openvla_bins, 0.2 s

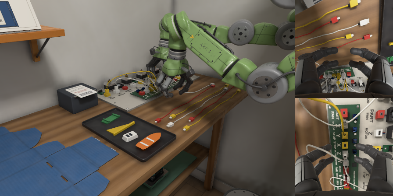R 52 -93 1067, -18 95 24, -74 -29 60, 58, tips 18 -37 142, 18 37 141, -18 35 138, -18 -35 138. L 97 -16 841, -2 83 55, -87 25 -41, 26, tips 18 21 131, 18 -21 131, -18 -21 131, -18 21 130. Base. Camera 416, 1 -91 -41

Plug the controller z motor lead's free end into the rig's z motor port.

133 114 123 132 129 125 156 128 126 129 128 131 129 128 123 133 128 134 134 128 128 128 128 128 128 54 128 128 128 128 128 128 128 128 128 128 128 128 128 128 128
